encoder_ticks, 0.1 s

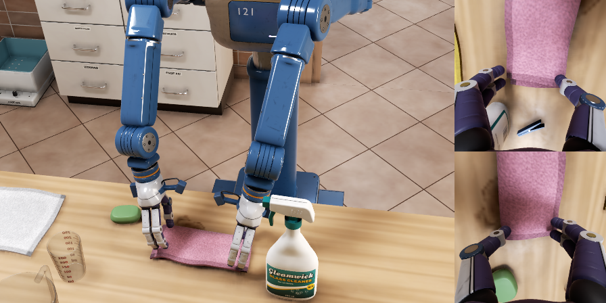R joints 118 -4 78 29 -28 -22, 667 -149 30, 22 21 -95, 97 0 23, 65, tips 0 -41 146, 12 41 147, -12 41 146. L joints 113 -17 63 25 -36 -3, 685 32 30, 19 -21 -96, -98 0 -19, 82, tips 0 50 145, 12 -49 147, -12 -50 146. Torso joints 778. Camera 1586 227 1113, -73 -17 -66, -19 98 -5
3396,2005,2938,2373,1726,1797,65,0,-41,146,12,41,147,-12,41,146,3331,1854,2765,2332,1635,2013,82,0,50,145,12,-49,147,-12,-50,146,778

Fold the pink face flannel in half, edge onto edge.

3393,1992,2931,2377,1725,1808,66,0,-43,146,12,41,147,-12,41,147,3336,1865,2780,2337,1643,1995,83,0,51,145,12,-50,147,-12,-49,147,777
